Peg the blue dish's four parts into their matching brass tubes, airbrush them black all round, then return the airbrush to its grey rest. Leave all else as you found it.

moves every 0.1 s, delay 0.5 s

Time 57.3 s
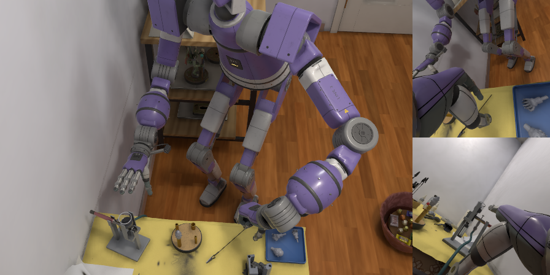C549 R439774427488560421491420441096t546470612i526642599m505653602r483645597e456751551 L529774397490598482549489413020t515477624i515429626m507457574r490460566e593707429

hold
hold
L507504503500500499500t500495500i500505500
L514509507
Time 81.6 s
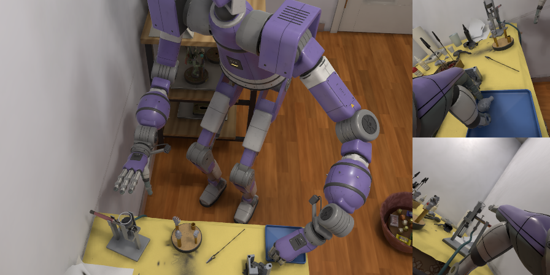C549 R439773427488560421491420441096t546470612i526642599m505653602r483645597e456751551 L550784385489598514590504543019t515477625i515429626m507457574r490460566e605722452

Lt501491497i502509497m500500497r500500497
hold
Lt500490498i501509498m500500497r500500497
Lt501491498m500500497r500500497
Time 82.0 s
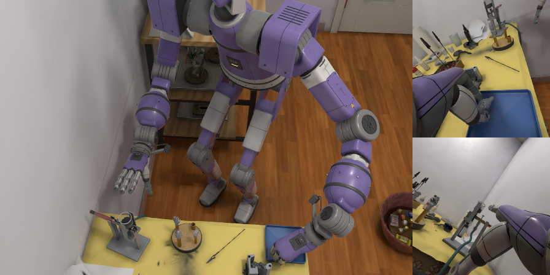C549 R439773427488560421491420441096t546470611i526642599m505653602r483645597e456751551 L550784384489598514590504543011t515471625i515435626m507457574r490460566e605722452

Lm500500497
Lt501492498i501507498m500500497r500500497
Lt500495499i501504499m500500497r500499497
Lt500496499m500499498r500499498
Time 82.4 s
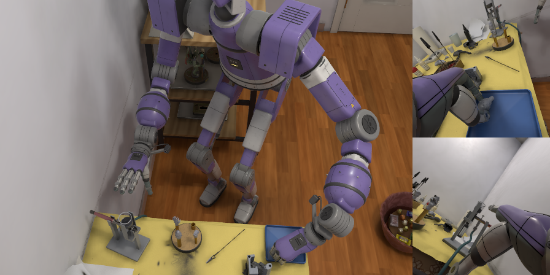C549 R439773427488560421491420441096t546470611i526642599m505653602r483645597e456751551 L550784385489598514590504543009t515471624i516436625m507457571r490460563e605722452

Lr500499500
Lm500500501
hold
hold
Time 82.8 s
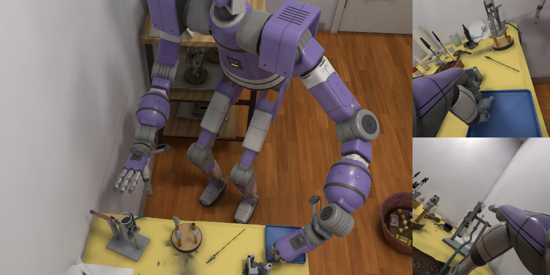C549 R439773427488560421491420441096t546470611i526642599m505653602r483645597e456751551 L550784385489598514590504543010t515470624i515436625m507457568r490459560e605722452

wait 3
L500495500
L500488501
L499481504498500501500
L498479511496502502500
L493483529489506505500
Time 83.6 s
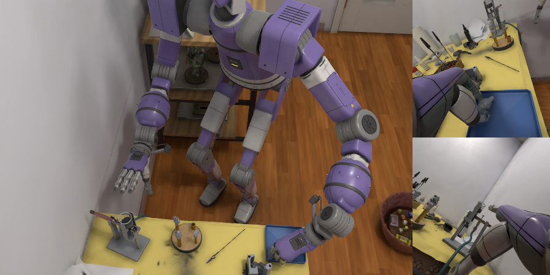C549 R439773427488560421491420441096t546470611i526642599m505653602r483645597e456751551 L550784385489598514590504543010t515471624i515435626m507457567r490458559e605722452

L487490546481509508500
L484495557476511510500
L483495558474512509500t501494498i501506498
L480495554473512507500t501493498i501507498m500499499
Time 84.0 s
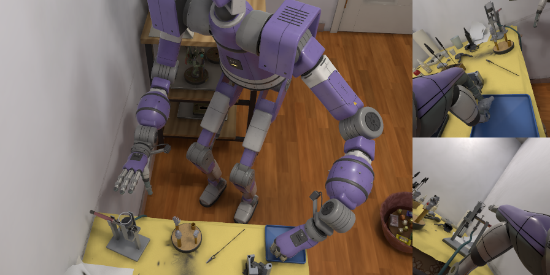C549 R439774427488560421491420441096t546470611i526642599m505653602r483645597e456751551 L550779386489599512590505543010t515471624i515435626m507457567r490458559e607720453

L476495548472511504500t501492498i501508498m500499498r500500499
L472495539471510502500t501491498i501509498r500499498
L469496533471509499500t500494499i500506499m500500498
L465496523472509495500t500493499
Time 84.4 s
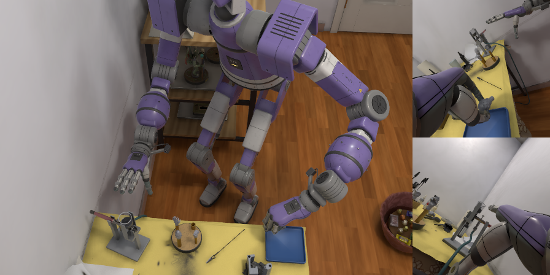C549 R439773427488560421491420441096t546470611i526642599m505653602r483645597e456751551 L544775403478597487593524527010t515471624i515435626m507457567r490458559e616720470

L461495517473509492500t500495499i500504499m499500500r500500501e477520521
L457494506474509489500m500500502r500501502e464531516
L454495498475509485500
L451495487477509482500
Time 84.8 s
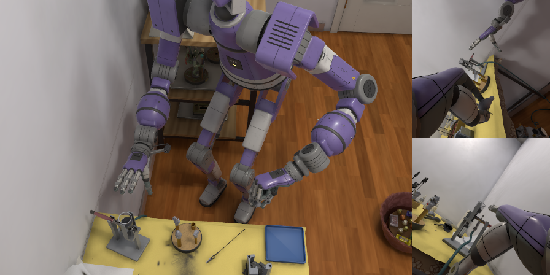C549 R439773427488560421491420441096t546470611i526642599m505653602r483645597e456751551 L534772420470584454594534500010t515471624i516436625m507456565r490458558e616724495

L450495479479509480500t500494498i501506498
L450495470482509478500t500493498i501507498e441534465
L451495466484509478500t500492498i501508498m499500499r500499499
L459497470488507482500t500491498i501509498m500500498r500499498
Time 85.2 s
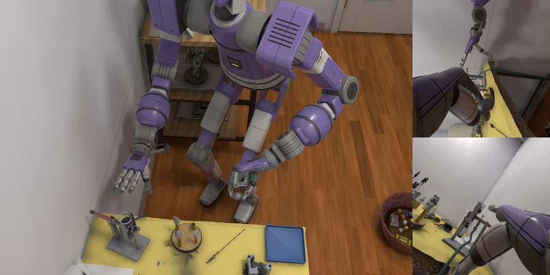C549 R439773427488560421491420441096t546470611i526642599m505653602r483645597e456751551 L517769425473565429596517478010t515471624i515436625m507456566r490458559e606732505

L469501477491505486500t501490498i502510498m500500497
L481509486495503492500m500499498r500499498
L492514494498502496500m500499498
L498511499t500494498i500506498
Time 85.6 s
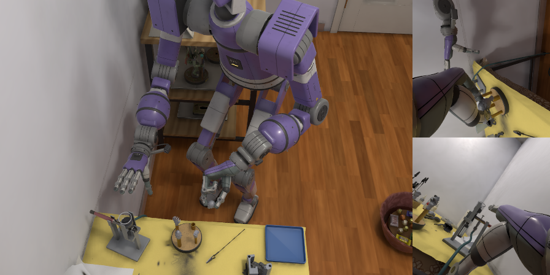C549 R439774427488560421491420441096t546470611i526642599m505653602r483645597e456751551 L497766414479549415592481466010t515470624i515436625m507456566r490458559e583748497

Lt500497499i500503499
Lt499506502i499495502m499502512r500503510
L501500500t499504503i499496503
Lt499502502i499498502
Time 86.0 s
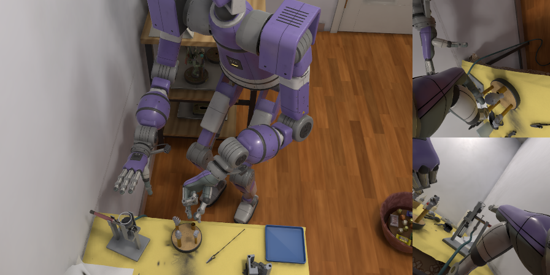C549 R439774427488560421491420441096t546470611i526642599m505653602r483645597e456751551 L486768406482543412585461464000t516463623i517444624m507455563r490457557e569752483

Lt500497501i500502501m500499503
Lt500495500i501505500
Lt500495500i501505500
Lt500495500i501505500
